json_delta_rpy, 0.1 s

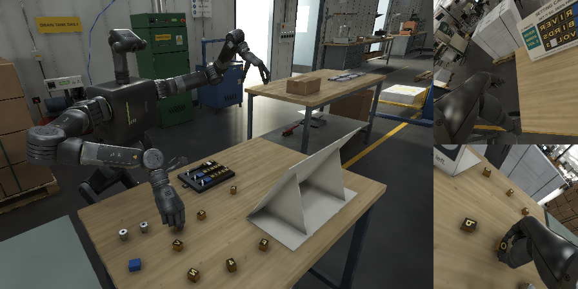R 541 -348 25, 0 0 -100, 89 -45 0, 12, tips 15 27 124, 16 64 125, 6 44 73, -10 40 65, -21 39 59. L 540 338 357, 0 0 -100, -100 1 0, 96, tips 15 12 123, 21 -106 124, 4 -106 125, -13 -107 122, -28 -104 102. Base. Camera 980 -852 612, -44 79 -42, 88 47 -4

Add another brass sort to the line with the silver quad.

{"right": {"grip": 0.00, "middle": {"middle_x": 0.0, "middle_y": 0.1, "middle_z": -1.5}, "ring": {"ring_x": 0.0, "ring_y": 0.0, "ring_z": -1.3}, "little": {"little_x": 0.2, "little_y": 0.0, "little_z": -1.4}}}
